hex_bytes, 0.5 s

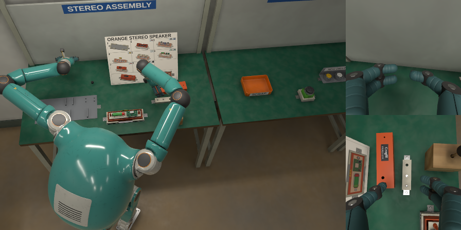R -2 1476 1059, 37 93 7, 21 -1 -98, 68, tips 0 -43 145, 12 42 146, -12 42 146. L -552 1463 1255, -16 58 80, 98 -1 20, 21, tips 0 20 129, 12 -18 131, -12 -19 131. Base. Camera 1591, 4 86 51, 100 -5 0

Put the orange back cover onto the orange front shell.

AD0538AA47FF80E80D759800800800800800800800800800800800800800800800D60800800800800800800800800800800800800
